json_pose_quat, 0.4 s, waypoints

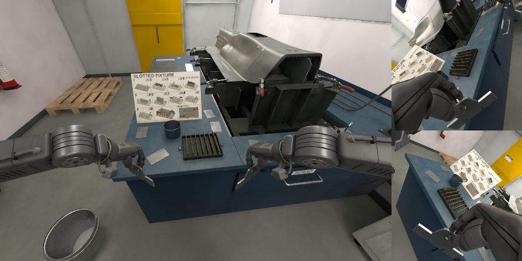R 424 -182 937, 1 0 -100, 86 50 0, 0, tips 13 33 105, 21 44 106, 5 46 105, -8 36 47, -18 35 43. L 425 189 937, 0 0 -100, -87 50 0, 0, tips 12 -33 104, 21 -45 105, 5 -46 105, -8 -36 47, -18 -35 43. Base. Head 0 40. Camera 138 2 1332, 76 0 -65, 0 -100 0
{"right": {"position": [0.424, -0.182, 0.937], "rotation": [0.003, 0.498, 0.867, 0.001], "gripper": 0.000, "thumb": [0.013, 0.033, 0.105], "index": [0.021, 0.044, 0.106], "middle": [0.005, 0.046, 0.105], "ring": [-0.008, 0.036, 0.047], "little": [-0.018, 0.035, 0.043]}, "left": {"position": [0.425, 0.189, 0.937], "rotation": [0.000, 0.502, -0.865, 0.000], "gripper": 0.000, "thumb": [0.012, -0.033, 0.104], "index": [0.021, -0.045, 0.105], "middle": [0.005, -0.046, 0.105], "ring": [-0.008, -0.036, 0.047], "little": [-0.018, -0.035, 0.043]}, "base": [0.000, 0.000, 0.000], "head": [0.001, 0.700]}

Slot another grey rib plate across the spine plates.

{"right": {"position": [0.424, -0.182, 0.938], "rotation": [0.002, 0.498, 0.867, 0.002], "thumb": [0.017, 0.053, 0.097], "index": [0.017, 0.033, 0.101], "middle": [0.005, 0.038, 0.100], "ring": [-0.008, 0.035, 0.047]}, "left": {"position": [0.424, 0.188, 0.938], "rotation": [0.000, 0.502, -0.865, -0.001], "thumb": [0.014, -0.050, 0.098], "index": [0.019, -0.039, 0.102], "middle": [0.005, -0.038, 0.101], "ring": [-0.008, -0.035, 0.047], "little": [-0.018, -0.034, 0.043]}, "base": [0.017, -0.100, 0.013], "head": [0.003, 0.699]}
